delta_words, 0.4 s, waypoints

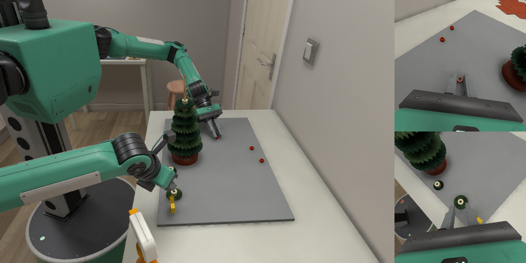R -72 508 508, 29 85 44, 84 0 -55, 26. L 93 562 844, 40 64 -65, -85 0 -52, 16. Base. Camera 591, 1 55 84, 100 -2 0

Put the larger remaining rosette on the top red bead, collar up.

R right 0 L up 5 tipaway 0 close 1 B500500500
